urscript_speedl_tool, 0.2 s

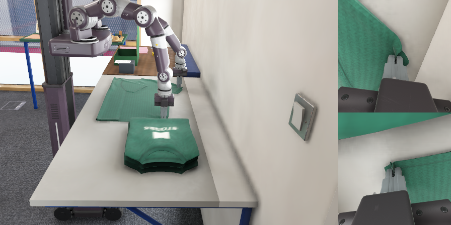R 0 617 1294, 0 100 0, -100 0 -4, 3. L 93 617 1794, 0 100 0, 100 0 4, 3. Base. Camera 632, 2 41 91, 100 -5 0

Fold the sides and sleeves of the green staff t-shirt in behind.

speedl(in_tool([-0.002, 0.002, 0.004, 0.00, 0.00, 0.00]), a=5) # right
rq_move(240) # right
speedl(in_tool([0.000, 0.000, -0.005, 0.00, 0.00, 0.00]), a=5) # left
rq_move(244) # left
set_base([0.000, 0.000, 0.00])
